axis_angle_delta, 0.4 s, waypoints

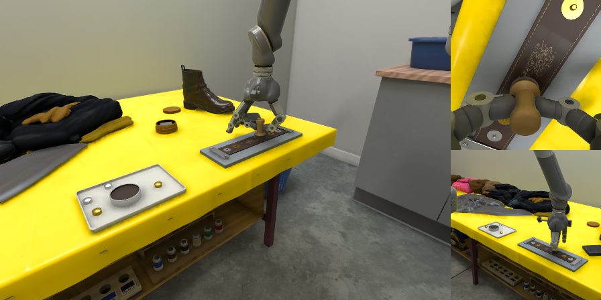R 518 -360 45, 1 0 -100, 100 9 1, 15, tips 0 -21 157, 30 98 175, 0 17 159, -30 98 175. Base. Camera 233 342 338, 46 -77 -44, -86 -51 -2

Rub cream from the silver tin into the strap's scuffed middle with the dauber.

position: 1.8 5.2 -0.2; rotation: 0.78 0.63 -0.06 0.3; gripper: 0.1; thumb: 0.0 1.4 -0.7; index: 0.0 0.0 0.0; middle: 0.0 -2.2 -1.3; ring: 0.0 0.0 0.0
base: 0.0 0.0 0.0
